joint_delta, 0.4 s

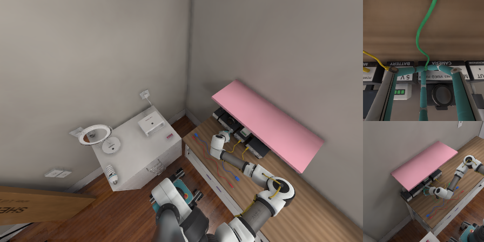R joints 97 13 -120 108 31 -78 58, 685 80 801, 75 -1 -66, 35 85 39, 8, tips 0 -3 196, 11 13 199, -9 5 199. Torso joints 254. Base. Camera 127 46 1759, 30 36 -88, 76 -65 0

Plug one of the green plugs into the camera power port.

R468532495505406515587504t500515494i479477488m500500500 B500500500
